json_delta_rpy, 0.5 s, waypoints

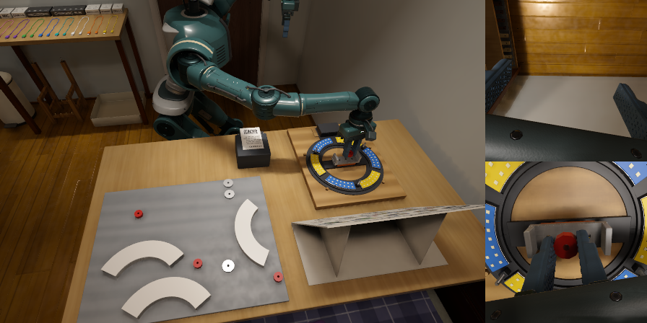R 621 -412 87, 5 -13 -99, -93 -38 0, 23. L 389 150 266, 0 0 -100, 0 100 0, 110. Base. Camera 277 -1088 792, -3 65 -76, 100 6 1

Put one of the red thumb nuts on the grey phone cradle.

{"right": {"position": {"x": -1.2, "y": 2.4, "z": -6.0}, "grip": 0.00}, "left": {"position": {"x": 0.0, "y": 0.1, "z": 0.0}}, "base": {"forward": 0.1, "left": 0.1, "turn_left": 0.0}}
